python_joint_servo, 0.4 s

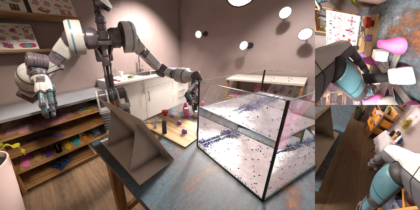R joints -3 44 14 140 38 -87 25, 448 -362 252, 0 0 -100, 100 0 0, 119, tips 21 -14 152, 30 130 154, 6 130 155. L joints -15 44 23 100 101 -65 -131, 463 525 78, 68 -6 -73, 6 100 -2, 18, tips 26 -31 153, 23 -84 155, 9 -54 81. Torso joints 554. Camera 1262 -199 470, -84 42 -34, 47 88 -7
right.servo_j([-0.045, 0.773, 0.238, 2.446, 0.666, -1.517, 0.443])
right.gripper.move(0.119)
right.move_thumb(0.021, -0.014, 0.152)
right.move_index(0.030, 0.130, 0.154)
right.move_middle(0.006, 0.130, 0.155)
left.servo_j([-0.264, 0.775, 0.400, 1.740, 1.761, -1.133, -2.281])
left.gripper.move(0.018)
left.move_thumb(0.026, -0.031, 0.153)
left.move_index(0.023, -0.084, 0.155)
left.move_middle(0.009, -0.054, 0.081)
torso.move(0.554)

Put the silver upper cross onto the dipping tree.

right.servo_j([-0.040, 0.773, 0.233, 2.443, 0.665, -1.518, 0.444])
left.servo_j([-0.370, 0.820, 0.483, 1.873, 1.712, -1.112, -2.041])
left.gripper.move(0.024)
left.move_thumb(0.021, -0.027, 0.153)
left.move_index(0.022, -0.088, 0.154)
left.move_middle(0.009, -0.055, 0.089)
